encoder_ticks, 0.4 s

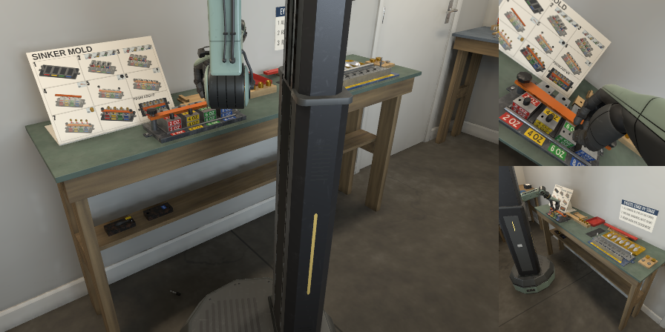R joints 96 -11 118 22 -75 -35, 131 -397 976, 1 -2 -100, 50 -87 3, 8, tips 20 41 149, 31 68 150, 8 68 150, -13 48 78. Torso joints 832. Base. Camera 126 900 1420, -9 -87 -49, -99 11 -1
3137,1922,3390,2298,1193,1647,8,20,41,149,31,68,150,8,68,150,-13,48,78,832,0,0,2048

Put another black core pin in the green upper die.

3139,1920,3381,2300,1203,1641,6,20,43,149,31,67,149,9,68,150,-13,48,77,832,0,0,2048
